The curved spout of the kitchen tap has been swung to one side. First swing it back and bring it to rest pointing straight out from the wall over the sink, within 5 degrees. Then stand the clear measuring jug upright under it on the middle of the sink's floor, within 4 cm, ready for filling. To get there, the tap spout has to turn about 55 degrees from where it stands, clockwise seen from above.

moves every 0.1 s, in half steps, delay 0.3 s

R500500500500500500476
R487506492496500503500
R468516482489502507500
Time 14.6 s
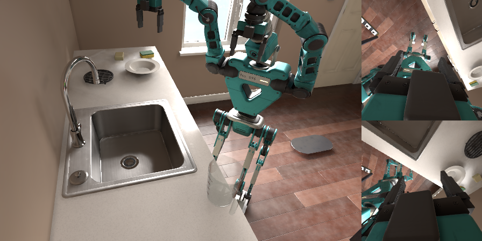C538 R472591527500600500413500548094e536572534 L567593465500600500413500548094e631574476

R447526471480502512500
R433532461476502515500
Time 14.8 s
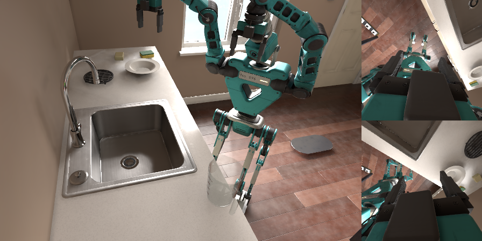C538 R471591526499600499413499548083e536572534 L567593465500600500413500548094e631574476

R423536456471504518500
R419536453469504520500e476506511
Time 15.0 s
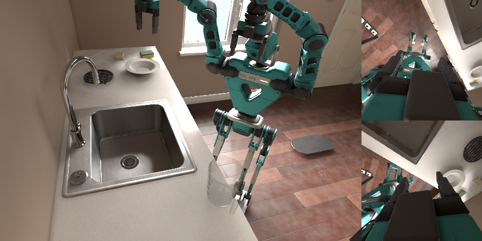C538 R465594523495599491413499549070e534572534 L567593465500600500413500548094e631574476

R417536453469504520500e475508509
R420538451469502520500e473514492
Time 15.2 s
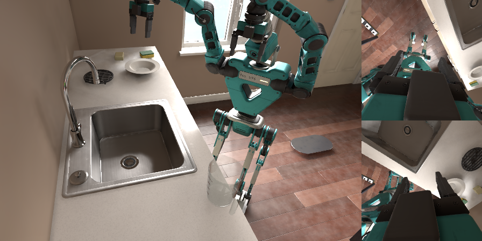C538 R459597519490598484413499550070e532573534 L567593465500600500413500548094e631574476

R420540449469502520500
R422540451469504520500
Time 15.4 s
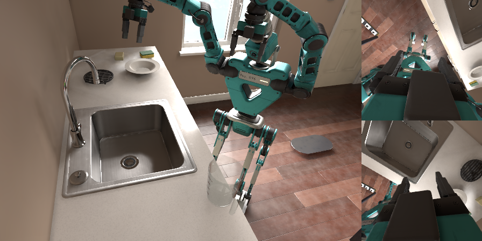C538 R448602512481593470414499552070e528574535 L567593465500600500413500548094e631574476

R426540450469504520500
R430542448471504520500
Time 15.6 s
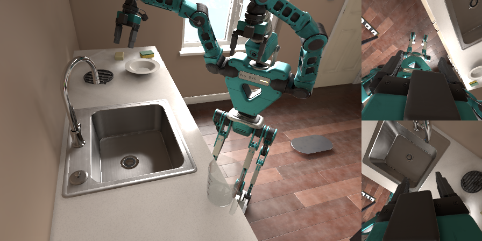C538 R439607506474588459415499552070e524576534 L567593465500600500413500548094e631574476

R442540450474504517500e477518489
R457536458478502513500e483516488
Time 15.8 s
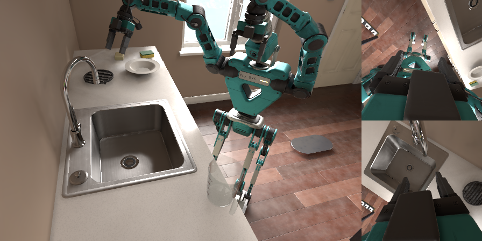C538 R431611501468580450416500554070e521578534 L567593465500600500413500548094e631574476

R475524475487502510500
R491508491
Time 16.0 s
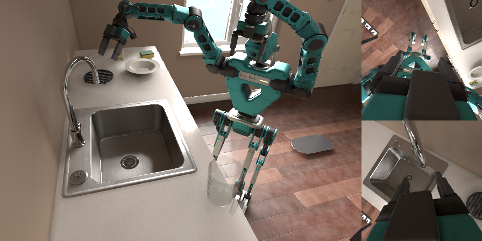C538 R424616495462573443417500555070e518580533 L567593465500600500413500548094e631574476

R500500498498500502500
hold
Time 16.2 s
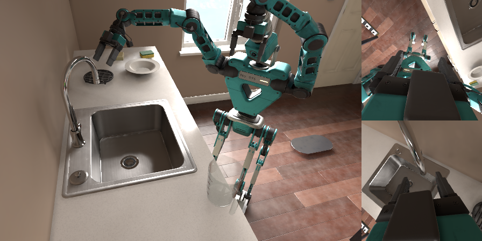C538 R421619492459568439417500556070e517581532 L567593465500600500413500548094e631574476

R500500500500500500485
R493508491
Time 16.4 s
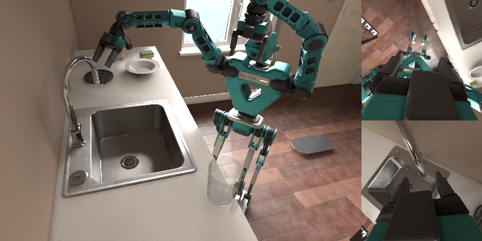C538 R421619492459567438417500556070e517581532 L567593465500600500413500548094e631574476

R483522478
R472538466
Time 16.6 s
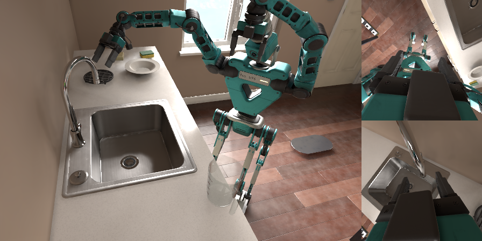C538 R421619492458567438417500556070e517581532 L567593465500600500413500548094e631574476

R467548457
R469546458
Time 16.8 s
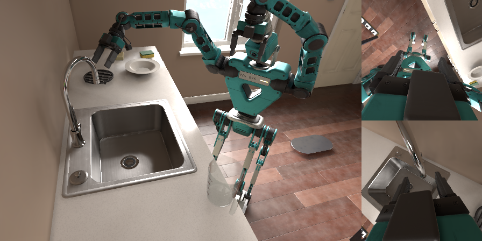C538 R419621489458567438417500556059e515583531 L568593465500600500413500548094e631574476

R474538464
R483522478
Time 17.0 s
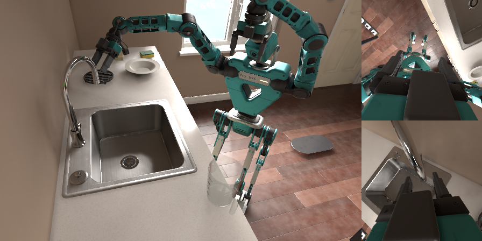C538 R416626484459567438417500556055e512587528 L567593465500600500413500548094e631574476

R493508491
hold
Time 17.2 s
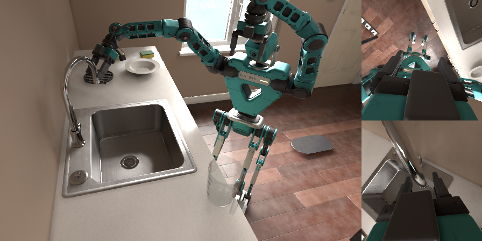C538 R413631480459567439417500556055e508592526 L567593465500600500413500548094e631574476

R500498500500498500472
hold
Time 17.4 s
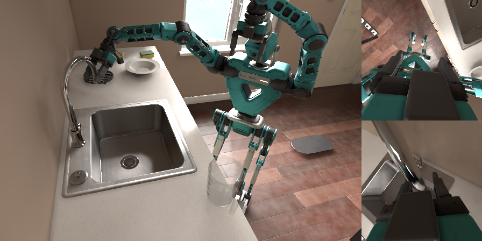C538 R412632479459567439417500556055e507593525 L567593465500600500413500548094e631574476

hold
hold
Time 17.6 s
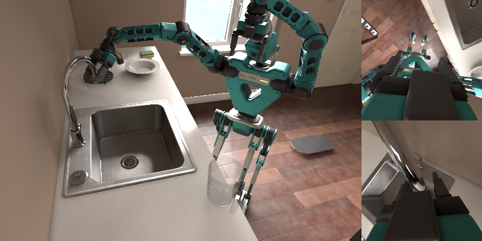C538 R412632479459567438417500555055e507593525 L567593465500600500413500548094e631574476

R502500500
hold
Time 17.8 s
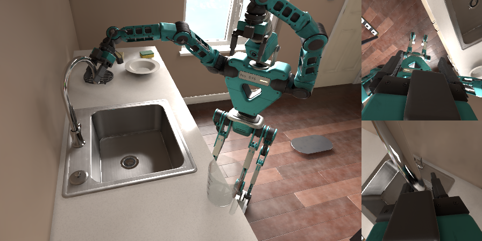C538 R412632479459567438417500555042e507593525 L567593465500600500413500548094e631574476

R500500500500500500497
hold
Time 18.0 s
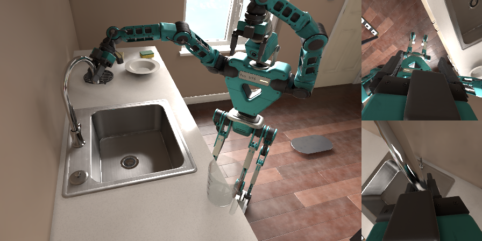C538 R412632479459567438417500555028e507593525 L567593465500600500413500548094e631574476

R500500500500500500496
R513500496500500500509
R532500488e533480482
R550500476e548474472
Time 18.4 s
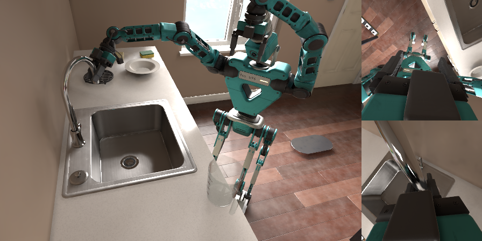C538 R412632479459567438417500555028e507593525 L567593465500600500413500548094e631574476

R563500464
R567500454
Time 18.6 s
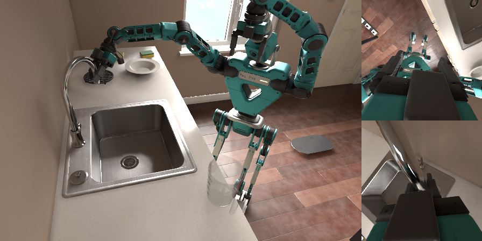C538 R415632478459567438417500556028e510591524 L567593465500600500413500548094e631574476

R566500446
R560500439e557498453
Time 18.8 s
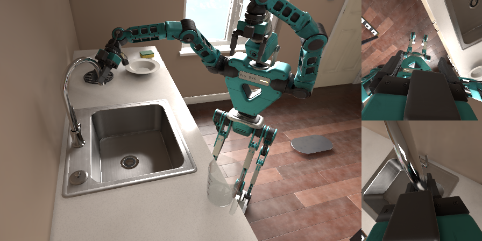C538 R420632476459567438417500556028e513589522 L567593465500600500413500548094e631574476

R555500435e553506451
R547500432
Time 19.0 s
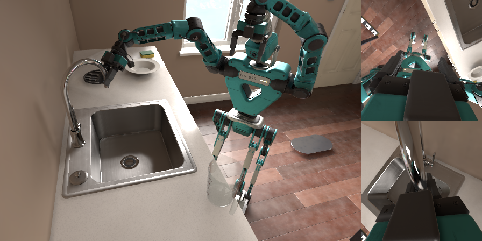C538 R429632469459567438417500556028e524585517 L567593465500600500413500548094e631574476

R540500429
R529500435
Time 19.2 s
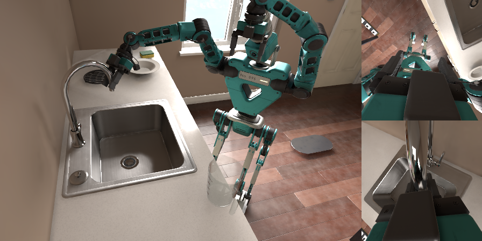C538 R434632464459567438417500555028e527586514 L567593465500600500413500548094e631574476

R519500448
R512500467
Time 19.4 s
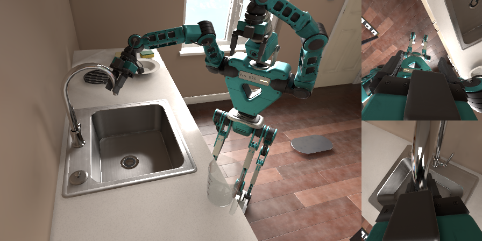C538 R440632454459567438417500556028e533587507 L567593465500600500413500548094e631574476

hold
hold
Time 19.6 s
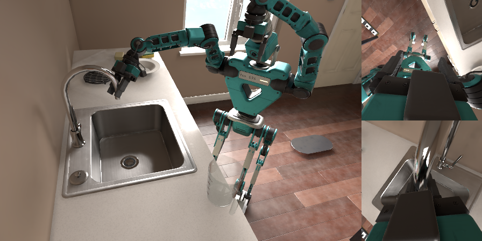C538 R443632448459567438417500555028e535589505 L567593465500600500413500548094e631574476

R500500500500500500527
hold
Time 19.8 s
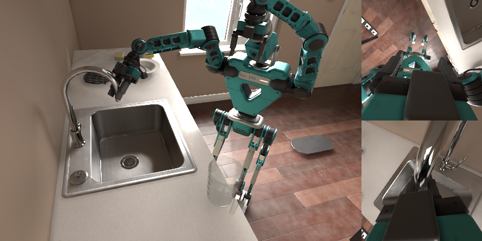C538 R443632446459567438417500555028e535590504 L567593465500600500413500548094e631574476

hold
hold
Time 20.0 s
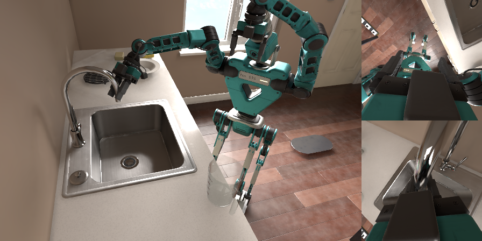C538 R443632446459567438417500555028e535590504 L567593465500600500413500548094e631574476

hold
hold
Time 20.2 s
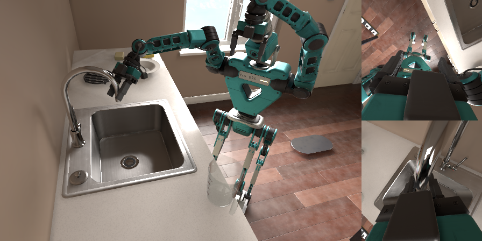C538 R443632446459567438417500555045e535590504 L567593465500600500413500548094e631574476

hold
R508494513
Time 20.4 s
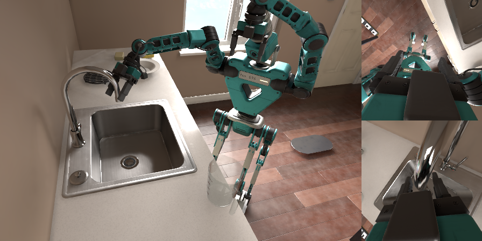C538 R443632446459567438417500555055e535590504 L567593465500600500413500548094e631574476

R520484531
R539474543500496502500
R554466550498488502500
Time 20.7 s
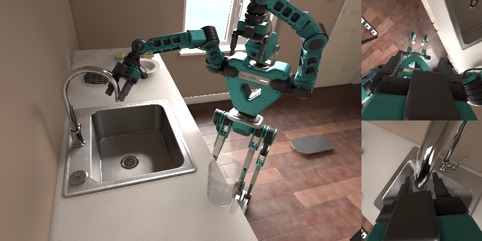C538 R443632446459567438417500555055e535590504 L567593465500600500413500548094e631574476

R571468530498480500500e547458541
R587474499498472500500
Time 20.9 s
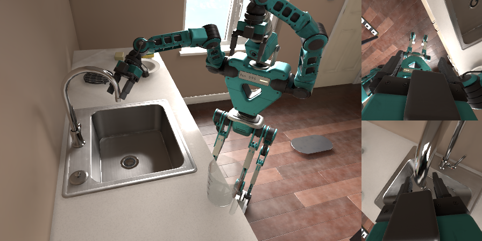C538 R446630451459567438417500555055e541585507 L567593465500600500413500548094e631574476

R589484465498468500500
R583496436498468500500
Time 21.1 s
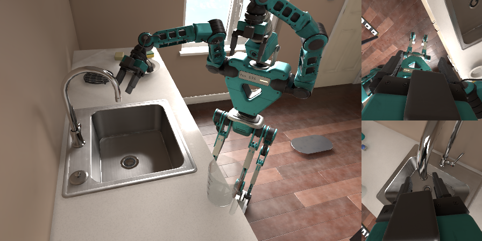C538 R451627455461566436415500552055e543583509 L567593465500600500413500548094e631574476

R569508418498466502500
R558512413496464501500
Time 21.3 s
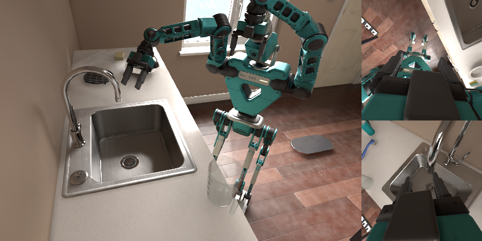C538 R463623455470565430408500540055e551578513 L567593465500600500413500548094e631574476

R549514416496464499500
R547512417496466499500e478526469
